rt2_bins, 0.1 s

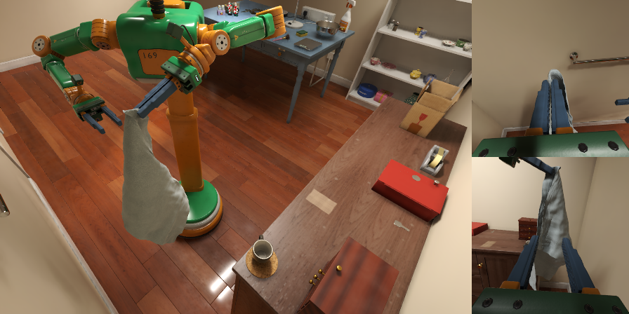R 364 -118 1109, 71 71 1, 71 -71 0, 40. L 490 34 1253, 65 -66 -37, -71 -70 1, 3. Camera 908 200 1554, -69 6 -72, 4 100 5

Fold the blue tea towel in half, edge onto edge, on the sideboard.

0 128 128 128 128 128 128 129 128 128 128 128 128 128 245
